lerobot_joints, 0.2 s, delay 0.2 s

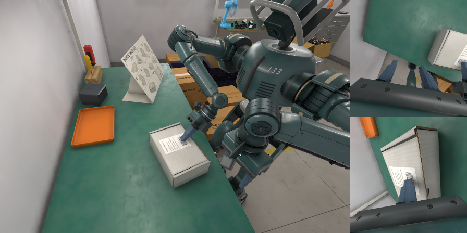R joints 109 6 -121 118 -129 77 35, 446 0 92, 72 -1 -70, -70 1 -72, 0. L joints 107 54 -94 104 -77 98 -131, 441 255 202, -1 0 -100, -1 -100 0, 60. Torso joints 333. Base. Camera 721 394 632, -38 -65 -66, -88 48 3
{"right_j1.pos": 109.5, "right_j2.pos": 5.9, "right_j3.pos": -120.6, "right_j4.pos": 118.4, "right_j5.pos": -129.2, "right_j6.pos": 77.5, "right_j7.pos": 35.1, "right_grip.pos": 0, "left_j1.pos": 107.2, "left_j2.pos": 54.4, "left_j3.pos": -93.5, "left_j4.pos": 103.8, "left_j5.pos": -77.2, "left_j6.pos": 98.4, "left_j7.pos": -130.6, "left_grip.pos": 54, "t1.pos": 333.0, "forward.pos": 0.0, "left.pos": 0.0, "turn_left.pos": 0.0}

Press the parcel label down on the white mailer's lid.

{"right_j1.pos": 110.1, "right_j2.pos": 7.7, "right_j3.pos": -120.1, "right_j4.pos": 112.9, "right_j5.pos": -127.1, "right_j6.pos": 73.4, "right_j7.pos": 28.4, "right_grip.pos": 0, "left_j1.pos": 107.2, "left_j2.pos": 54.4, "left_j3.pos": -93.5, "left_j4.pos": 103.8, "left_j5.pos": -77.1, "left_j6.pos": 98.4, "left_j7.pos": -130.6, "left_grip.pos": 54, "t1.pos": 332.6, "forward.pos": 0.0, "left.pos": 0.0, "turn_left.pos": 0.0}
